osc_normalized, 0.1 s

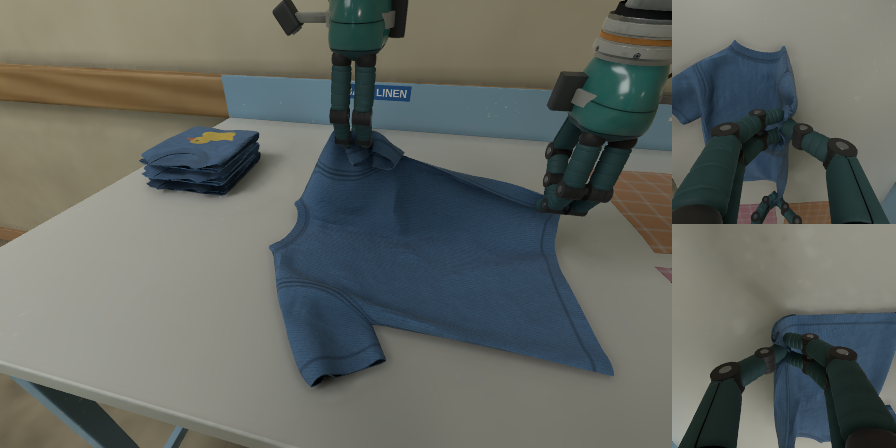R 547 -146 876, 11 0 -99, -99 -1 -11, 0, tips 0 -5 142, 12 7 144, -12 8 144. L 543 85 932, 10 0 -100, 100 1 10, 0, tips 0 5 142, 12 -8 144, -12 -5 144. Base. Head 14 35. Camera 193 22 1055, 79 20 -58, 25 -97 0

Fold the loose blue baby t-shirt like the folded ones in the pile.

[0.050, -0.001, -0.045, 0.000, -0.016, 0.000, 0.99, 0.000, 0.000, 0.000, 0.000, 0.000, 0.000, 0.000, 0.000, 0.000, 0.047, 0.000, -0.045, 0.001, -0.016, 0.000, 1.00, 0.000, 0.000, 0.000, 0.000, 0.000, 0.000, 0.000, 0.000, 0.000, 0.000, 0.000, 0.000, 0.000, 0.000]
